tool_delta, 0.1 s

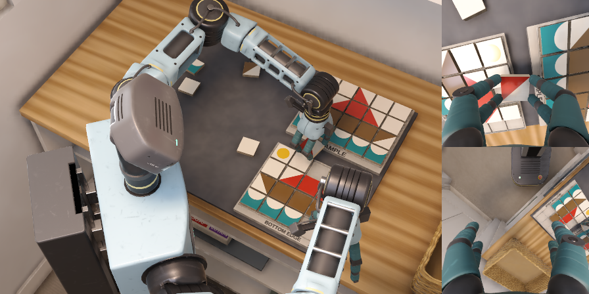R 168 1175 550, 0 100 0, -24 0 97, 112, tips 19 -66 131, 19 66 131, -19 66 131, -19 -66 131. L 176 1432 954, -1 100 1, 69 0 72, 41, tips 18 28 131, 19 -29 131, -19 -29 131, -19 29 131. Base. Camera 1509, -3 83 55, 100 4 0

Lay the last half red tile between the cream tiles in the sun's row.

R500500500500500500500 L459491509501498479485t500487497i500520495m500520494r500480494 B500500500
